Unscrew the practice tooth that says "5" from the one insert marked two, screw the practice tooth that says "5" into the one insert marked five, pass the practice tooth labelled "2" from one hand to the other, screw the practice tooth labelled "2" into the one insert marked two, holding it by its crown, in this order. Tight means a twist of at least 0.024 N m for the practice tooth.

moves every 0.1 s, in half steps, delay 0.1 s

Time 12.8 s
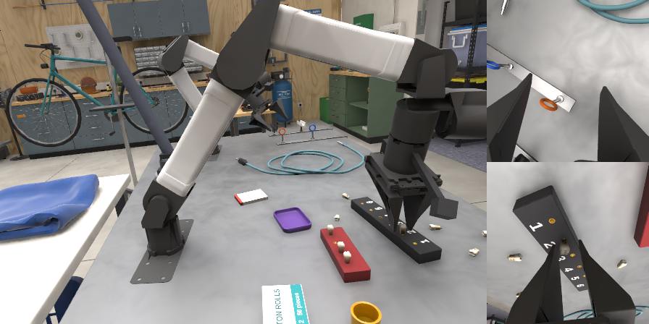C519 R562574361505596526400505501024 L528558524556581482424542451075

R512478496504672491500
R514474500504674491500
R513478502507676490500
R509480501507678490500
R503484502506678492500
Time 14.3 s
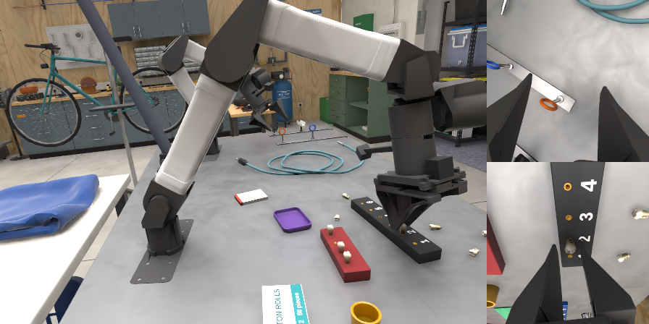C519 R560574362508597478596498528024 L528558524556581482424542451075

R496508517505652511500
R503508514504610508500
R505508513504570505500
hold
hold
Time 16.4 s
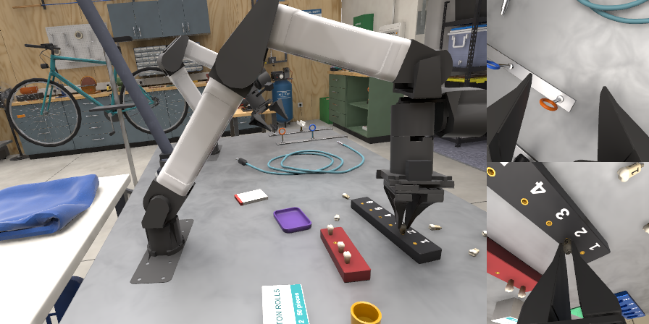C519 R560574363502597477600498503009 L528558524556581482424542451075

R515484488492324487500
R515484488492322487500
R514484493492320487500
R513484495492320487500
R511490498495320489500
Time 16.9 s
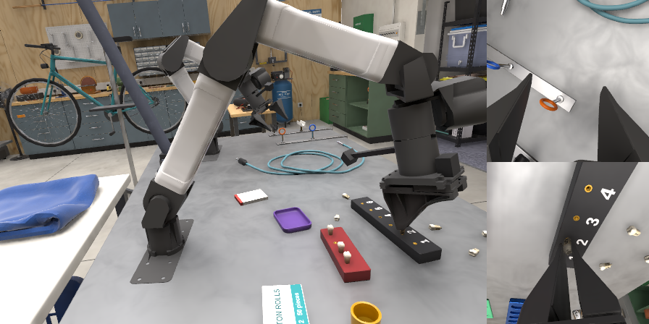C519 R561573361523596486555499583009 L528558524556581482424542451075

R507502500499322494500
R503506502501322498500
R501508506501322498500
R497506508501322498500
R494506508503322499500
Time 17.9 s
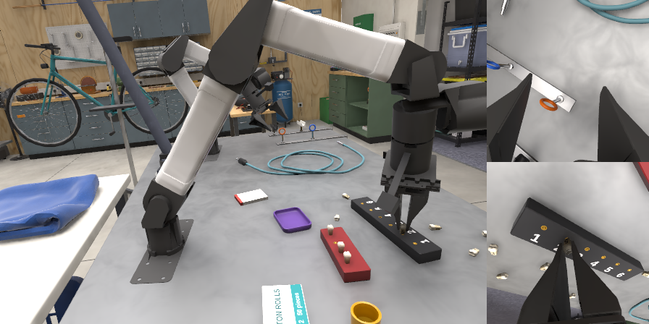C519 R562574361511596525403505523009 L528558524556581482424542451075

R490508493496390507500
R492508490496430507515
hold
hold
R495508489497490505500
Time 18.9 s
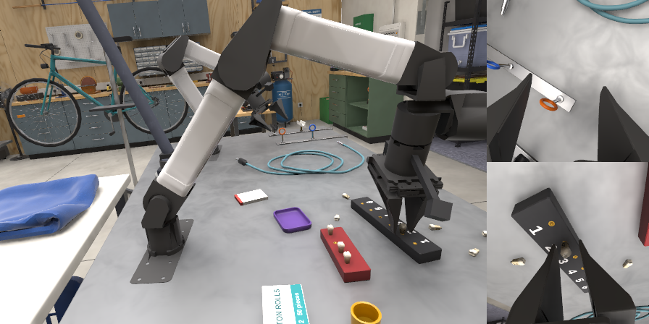C519 R562575361503597526400503501024 L528558524556581482424542451075

R514474483503674488500
R513474487503678488500
R512478496505676489500
R508482503506678492500
R504482505506678492500
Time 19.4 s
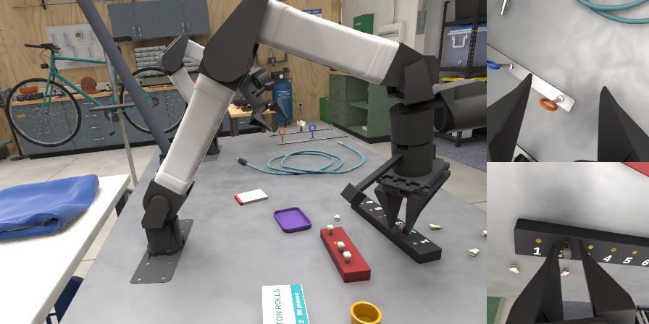C519 R561574361524596513447502585024 L528558524556581482424542451075

R501488503503678495500
R497498505503678499500
R496502507501678503500
R494504505501678503500
R492502504499678504500
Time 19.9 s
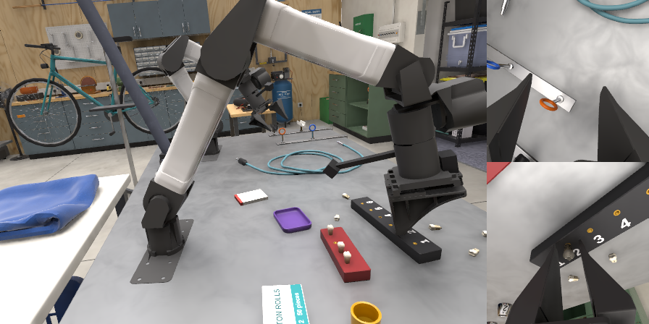C519 R560575362524597491540499592024 L528558524556581482424542451075

R493502503498678503500
R496504502497678505500
R493508503497678508500
R493510507499676509500
R494510513503676509500
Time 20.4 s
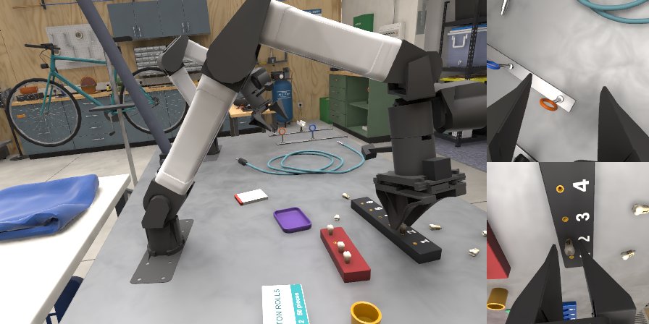C519 R560574363506597478598498519024 L528558524556581482424542451075

R494508515505652511500
R501508513504610508500
R504508512
hold
R504508512505520503500
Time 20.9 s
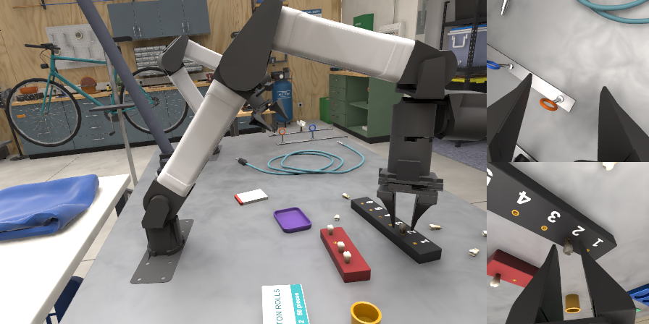C519 R560574363491598481591500458024 L528558524556581482424542451075

hold
hold
hold
R504508512505504503485
hold
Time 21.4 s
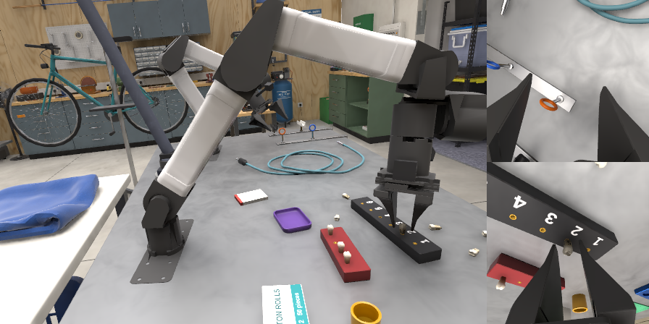C519 R560574363490598481589500454015 L528558524556581482424542451075

hold
R502508511503502502497
hold
hold
R505502506500476500500
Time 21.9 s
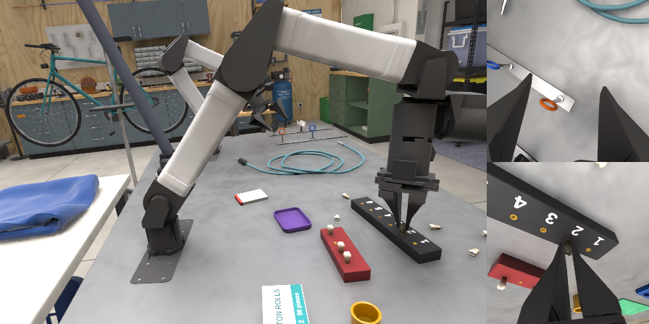C519 R560574363490598482589501454009 L528558524556581482424542451075

R508490496492428494500
R512484493490382490500
R513484499492350487500
R513484502492332487500
R515484503492324487500
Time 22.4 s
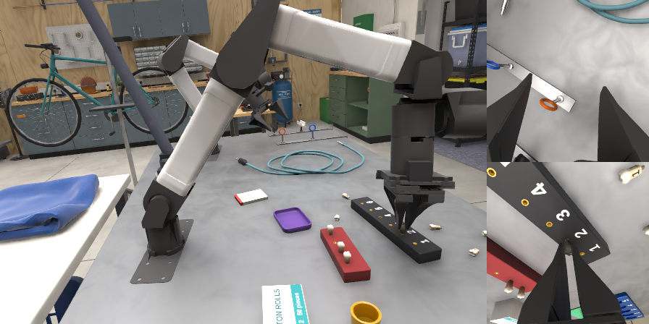C519 R560574363502597477600498504009 L528558524556581482424542451075

R516484498490322486500
R514484490490322486500
R513484487490322486500
R512484489491322489500
R508486496494320491500
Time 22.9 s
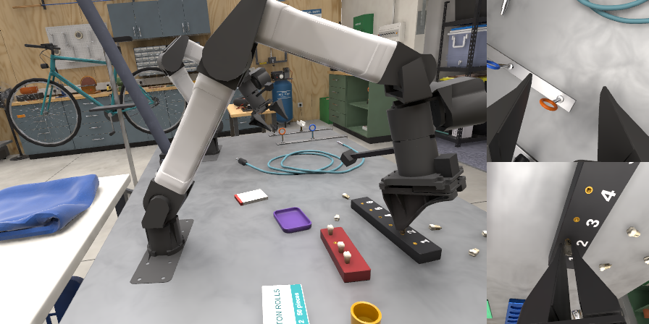C519 R561574361523596486555499583009 L528558524556581482424542451075

R496488499496320495500
R493496503498322496500
R497504505499322497500
R498510506501322498500
R497510508501322498500
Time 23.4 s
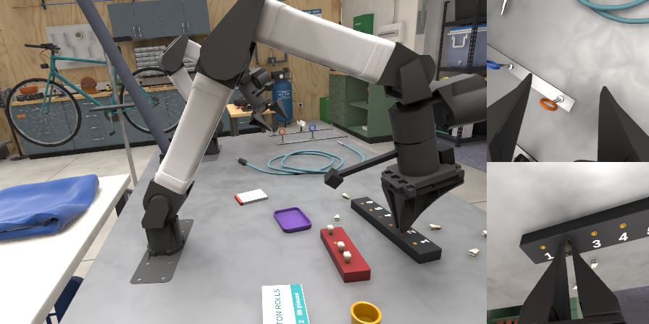C519 R562574361527596508463502593009 L528558524556581482424542451075

R493508510503322499500
R490508510502324501500
R488508511503326502500
R485508512503328502500
R487508505502352504500
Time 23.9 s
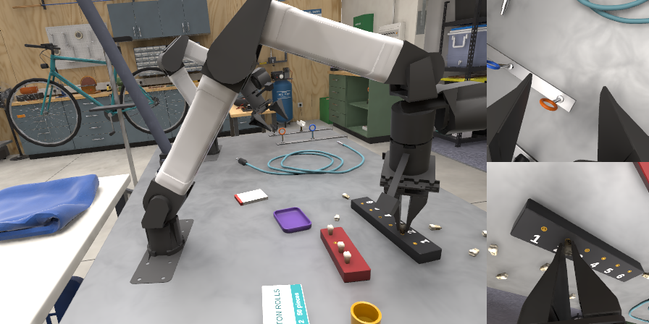C519 R562574361514596524405506532009 L528558524556581482424542451075

R491508496498392506500
R493508488496432507515
hold
hold
hold
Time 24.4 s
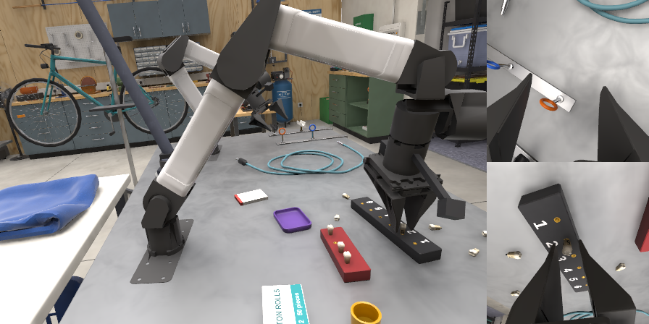C519 R562574362500597526403505478024 L528558524556581482424542451075

R502502489499518502500
R512490493505566496500
R513482492507612493500
R515482486506646492500
R511482488506664492500
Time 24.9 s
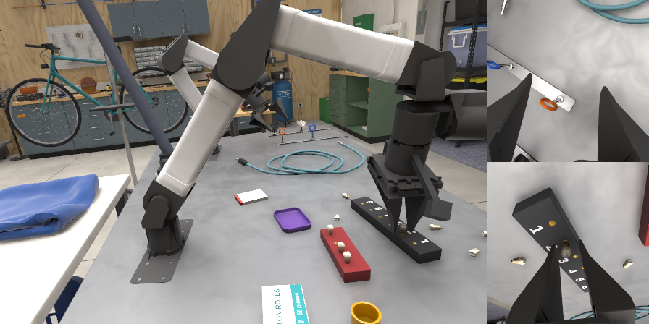C519 R562575361506597526400504509024 L528558524556581482424542451075

R512476496505672489500
R514476500505674489500
R511478502506676492500
R507480500506678492500
R506482499506680492500
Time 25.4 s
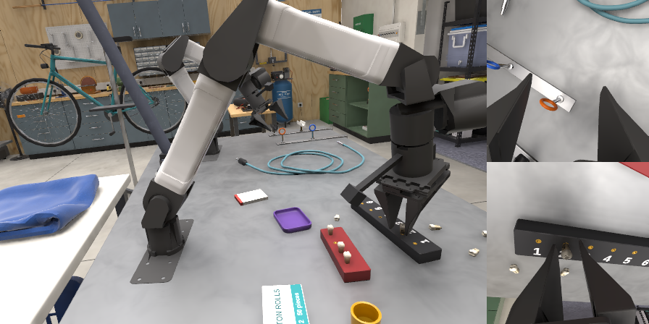C519 R561574361525596513447502585024 L528558524556581482424542451075

R500488500503680495500
R496498502502678501500
R495502504501678503500
R495502504501678503500
R492502504499678504500
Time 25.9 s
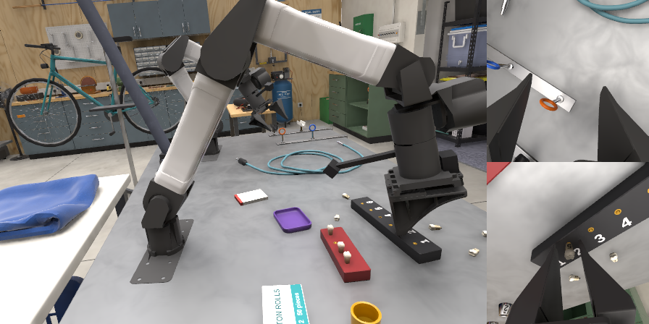C519 R560575362524597490540499592024 L528558524556581482424542451075

R492500504498678503500
R495504504497678505500
R492508504497678508500
R492510509499676509500
R494510513503674509500
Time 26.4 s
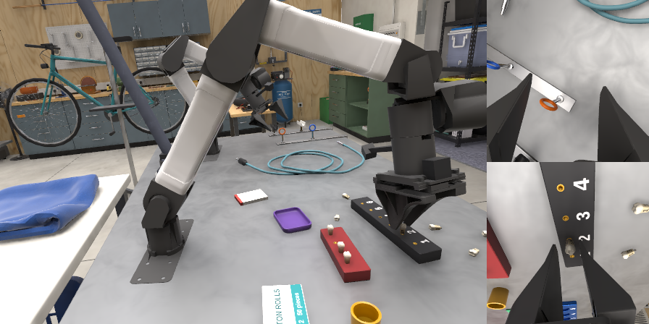C519 R560574363506597478598498519024 L528558524556581482424542451075

R495508514505650511500
R501506513504610508500
R505506511504570505500
R504506512505540503500
hold
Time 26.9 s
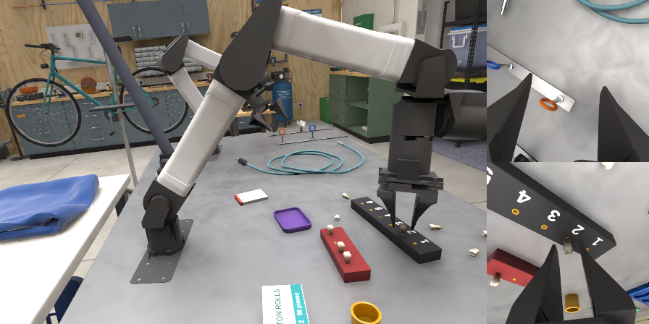C519 R560574363491598481591500458024 L528558524556581482424542451075

hold
hold
hold
R502508511505502503485
hold
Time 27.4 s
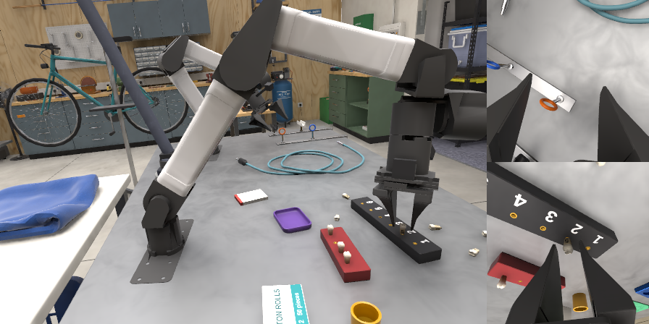C519 R560574363490598481589500454011 L528558524556581482424542451075

hold
R502508511505502503497
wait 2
R505500506500476500500
R508488496493430496500
R512482493490384490500
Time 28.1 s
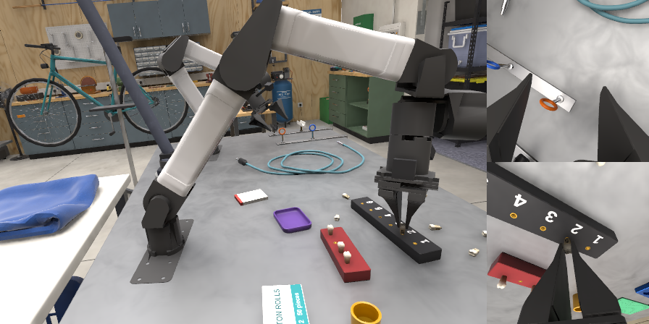C519 R560574363491598481590500456009 L528558524556581482424542451075

R514482497492350487500
R513482502493332486500
R515482503492324487500
R516484498492320487500
R514484490492322487500
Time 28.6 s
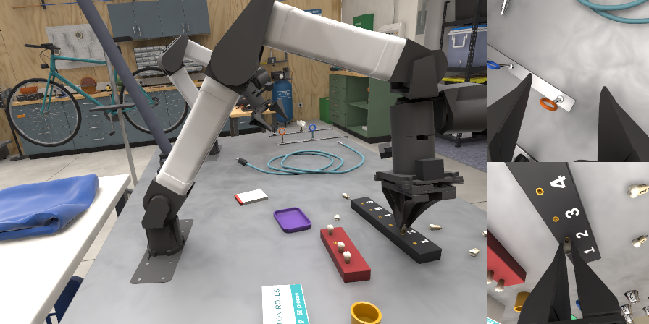C519 R561573362510597478595498531009 L528558524556581482424542451075

R512486489492322487500
R513486492492322487500
R512482496493322488500
R510472500493322488500
R506478502496322492500
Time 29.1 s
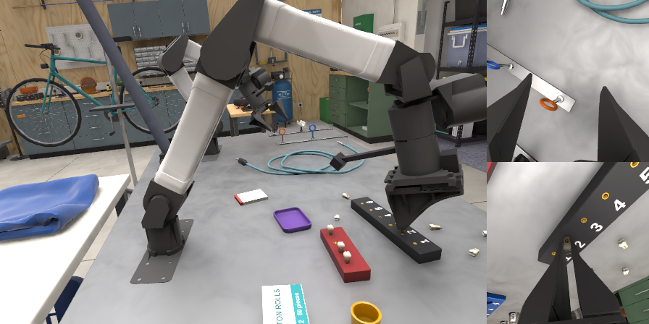C519 R561573361527596493529499596009 L528558524556581482424542451075

R502496504498322496500
R498506506501322498500
R494506508502322501500
R493506510502324501500
R490506510502324501500
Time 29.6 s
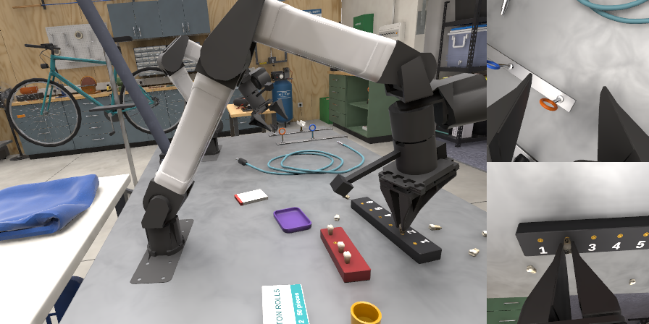C519 R562573361524596515438503578009 L528558524556581482424542451075

R488506511503326499500
R488506511504328501500
R488506504501352503500
R492506494497392505500
R493506488494430505515
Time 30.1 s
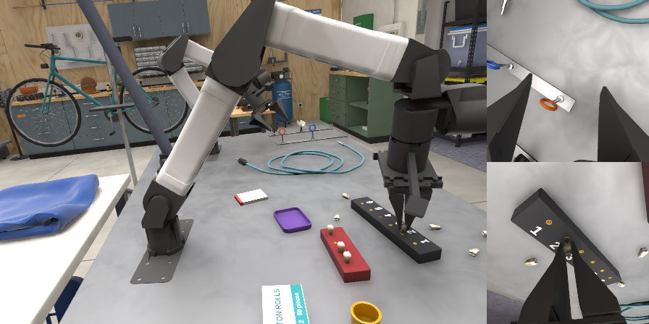C519 R562574362505596526400506498009 L528558524556581482424542451075

hold
R495506487
hold
R501502491499520502500
R509490494505566496500
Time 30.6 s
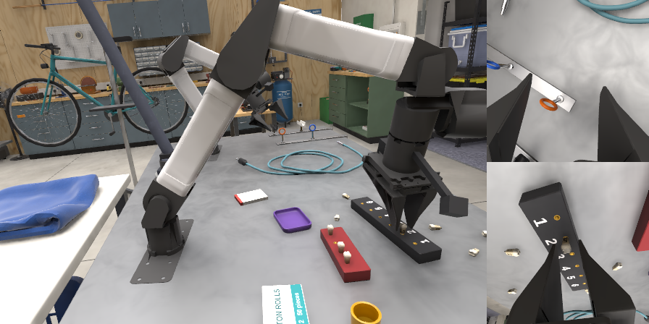C519 R562573362499597526403505477024 L528558524556581482424542451075

R513486492507612493500
R512486486506646492500
R508484484506666492500
R512478482505674489500
R513476487505678489500
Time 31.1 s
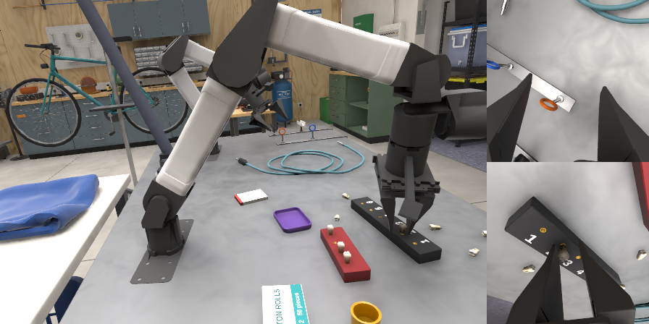C519 R561575361512596524406503535024 L528558524556581482424542451075

R511478498505678489500
R508482503506678492500
R504482505506678492500
R502488504503678495500
R497498505502678501500
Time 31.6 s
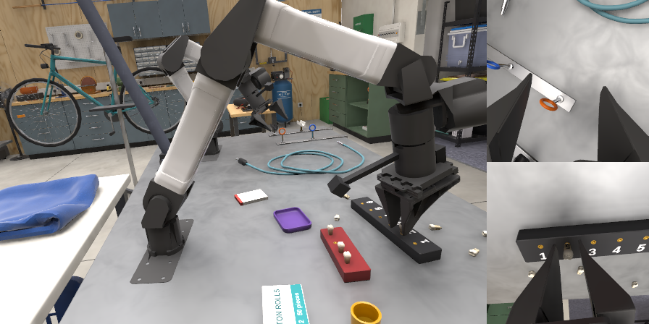C519 R561574361527596506474501597024 L528558524556581482424542451075

R496502507501678503500
R495504504501680503500
R492504504499680504500
R495502504498678503500
R495506504497678505500
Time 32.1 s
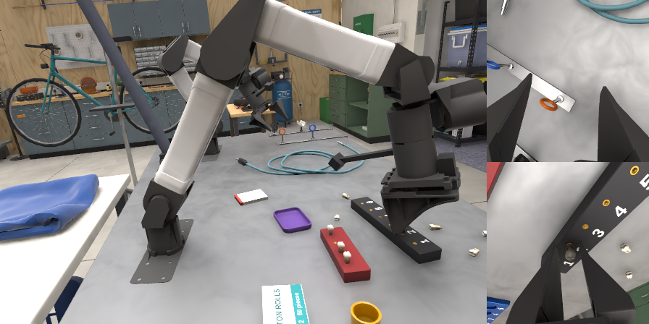C519 R559574362520597485565498576024 L528558524556581482424542451075

R493508503497678508500
R493510507499676509500
R494510513503676509500
R497508515506652509500
R503508514504610508500
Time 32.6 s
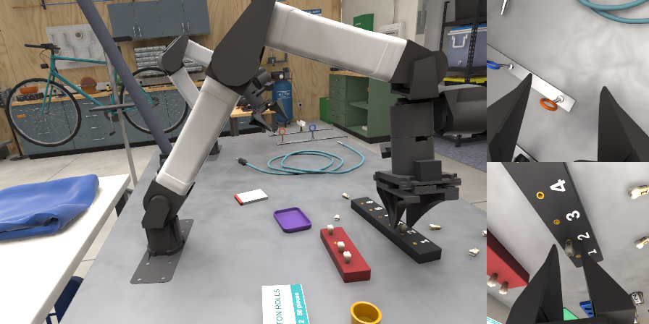C519 R560574363499598479600499490024 L528558524556581482424542451075

R505508513505570506500
hold
hold
hold
hold
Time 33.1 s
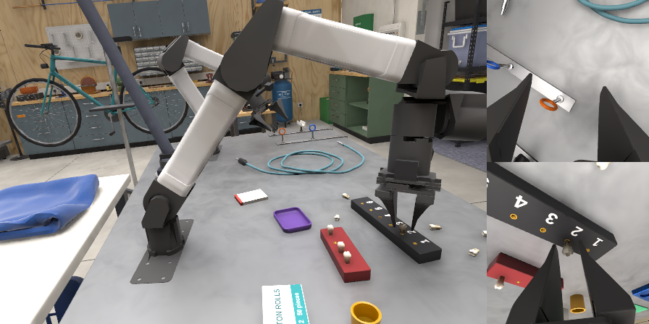C519 R560574363490598481589500455024 L528558524556581482424542451075

R504506512
hold
hold
R503508514503502502485
hold
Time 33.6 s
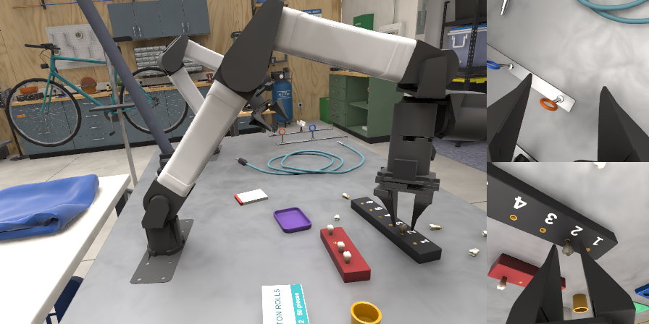C519 R561574363490598482589500454023 L528558524556581482424542451075

hold
R501508513503500502497
R504502508500474500500
R507492497493428496500
R511486495490380490500
R512486501491344489500
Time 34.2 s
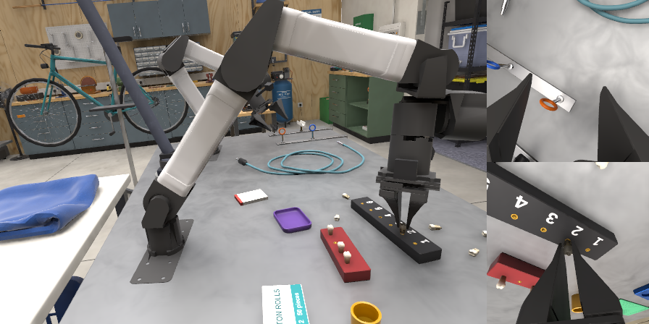C519 R561574363492598480593500464011 L528558524556581482424542451075

R513486502492322487500
R513486502490312486500
R514486497489310488500
R514486490489310488500
R513486487489312488500
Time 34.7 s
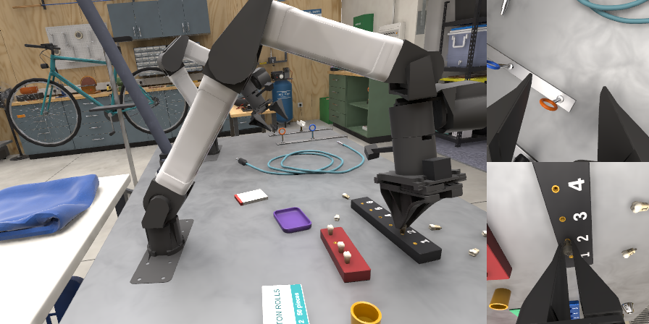C519 R560574363513597479590498544011 L528558524556581482424542451075

R512486489491314489500
R511486495493340488500
R507488497497382491500
R503488499501426491514
hold
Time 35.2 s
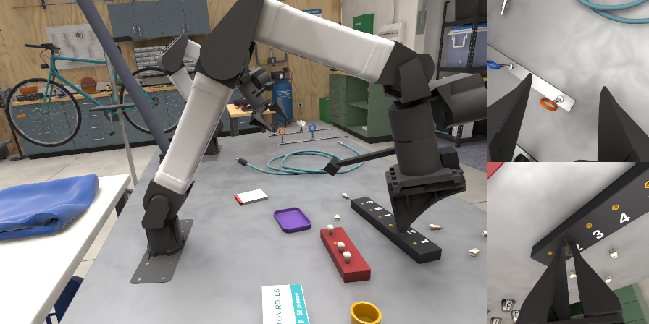C519 R561573361527596496513501599013 L528558524556581482424542451075

hold
hold
R502490501501514496500
R498498503499554502500
R495502504498594506500
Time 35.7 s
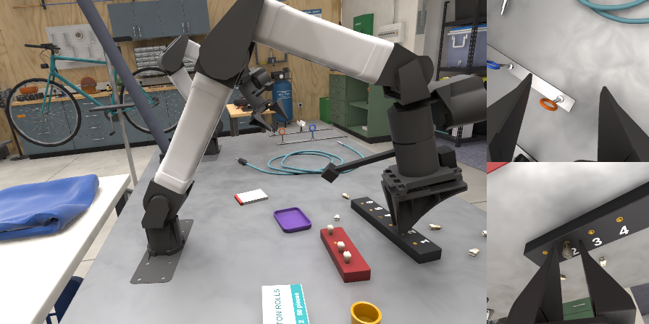C519 R561574361528596499503500600025 L528558524556581482424542451075

R493504503498622506500
R494504501498618506500
R500504500498590506500
R502506501
hold
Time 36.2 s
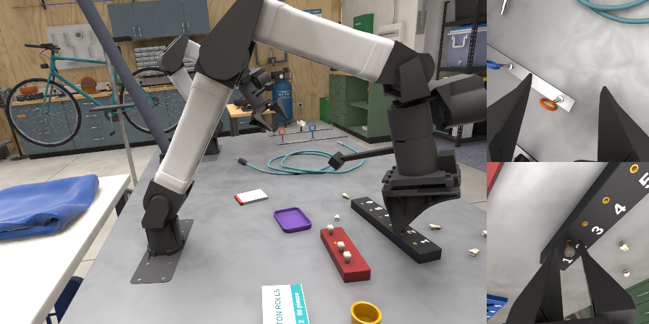C519 R560574362522597487554499584025 L528558524556581482424542451075

R499508502497518505500
hold
hold
hold
R502508501498502503484
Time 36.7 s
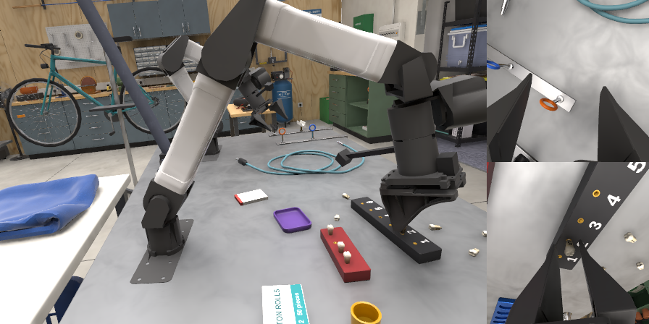C519 R560574362521597485562499578025 L528558524556581482424542451075

hold
hold
R500508500497502505497
hold
R500508500497502505497
R503500502497476501500
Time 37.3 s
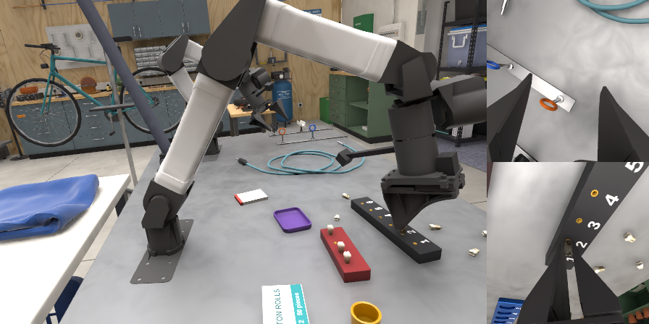C519 R560574362521597485563499578010 L528558524556581482424542451075

R511490505497428493500
R513484502495380489500
R513484495493344488500
R513490492495322489500
R509500494499314494500
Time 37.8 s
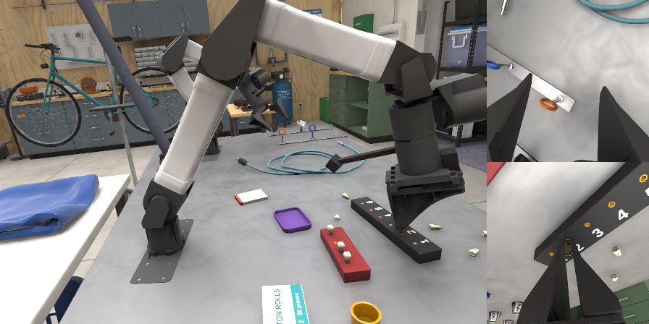C519 R561573361526596496514501599010 L528558524556581482424542451075

R507506500501310498500
R505506503501310498500
R503506507500310500500
R500506510501310498500
R498506511501312498500
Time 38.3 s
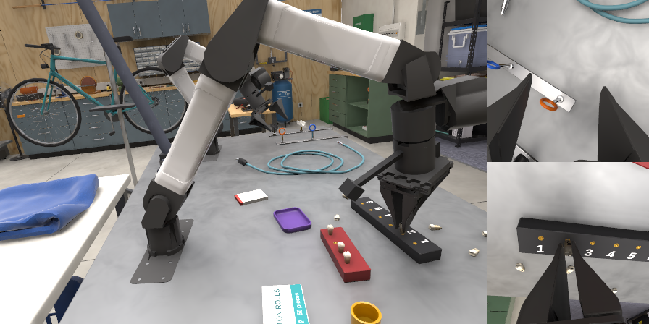C519 R562573361519597518423504563010 L528558524556581482424542451075

R497508512503314499500
R497510512501338503500
R502510508497378505500
R503496507493420503500
R507470504493454496500
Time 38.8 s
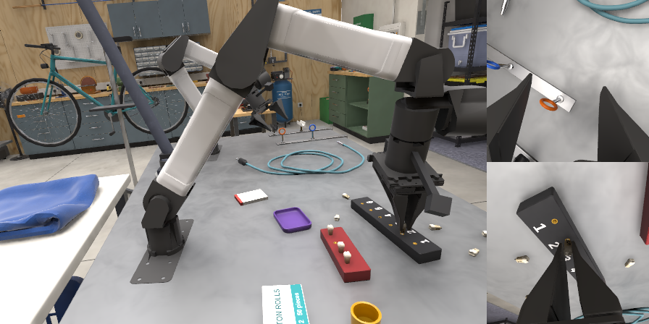C519 R562573362501597524401505485010 L528558524556581482424542451075

R509458501493474493500
R507460500
hold
R506470499495492494500
R504472501495494494500
